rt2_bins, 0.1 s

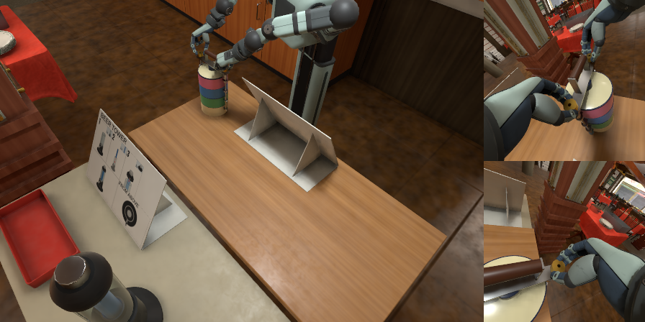R 523 -6 255, 20 31 -93, 86 -51 1, 17, tips 12 22 104, 20 53 105, 5 52 105, -8 36 47. L 479 140 255, -14 -36 -92, -92 38 -1, 18, tips 13 -24 105, 20 -54 106, 5 -54 105, -9 -36 47. Base. Camera 929 1106 979, -31 -55 -77, -89 46 2

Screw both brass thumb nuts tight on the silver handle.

0 128 127 128 129 127 112 248 128 128 128 128 128 128 128 128 128 128 128 128 128 128 128 128 128 113 246 128 128 128 128 128 128 128 128 128 128 128 128 128 128 128
